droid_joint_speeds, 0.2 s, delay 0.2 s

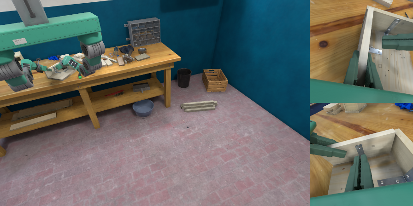R joints -15 32 11 48 51 -42 144, 747 63 869, 69 58 -44, 65 -76 1, 3. L joints 2 34 33 20 64 -69 133, 750 118 860, 50 -58 -64, -76 -65 0, 14. Torso joints 254. Base. Camera -1108 -61 1604, 68 -37 -64, -51 -86 -5

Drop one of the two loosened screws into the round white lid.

[-0.01, 0.06, -0.06, -0.08, 0.04, 0.08, -0.10, 0.86, 0.00, 0.00, 0.00, 0.00, 0.00, 0.00, 0.00, 1.00, 0.000, 0.000, 0.000, 0.00]
